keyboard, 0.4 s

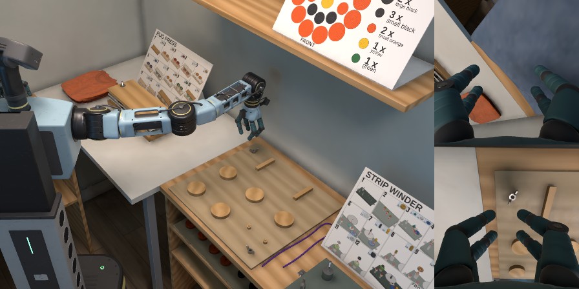R 135 1144 1502, -2 100 0, 64 2 -77, 30, tips 18 -23 131, 19 23 131, -19 23 131, -19 -23 131. L -793 1098 1652, 31 95 4, -95 31 -1, 77, tips 19 47 131, 19 -47 131, -19 -47 131, -19 48 131. Base. Camera 1257, 1 63 78, 100 -1 0

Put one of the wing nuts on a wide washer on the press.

R> d5 f39 s3
